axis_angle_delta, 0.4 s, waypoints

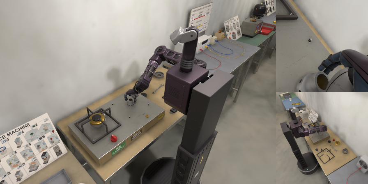R 425 45 126, 1 -1 -100, 97 26 0, 55, tips 12 6 104, 20 73 105, 6 73 105, -8 34 54, -18 33 49. Base. Camera -375 757 1030, 56 -56 -61, -70 -71 0

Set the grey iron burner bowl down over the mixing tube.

position: 0.0 0.0 0.4; gripper: 5.5; thumb: 0.0 0.0 0.0; index: 0.0 0.1 0.0; middle: 0.0 0.1 0.0; ring: 0.0 0.0 0.1; little: 0.0 0.0 0.1
base: 0.0 0.0 0.0
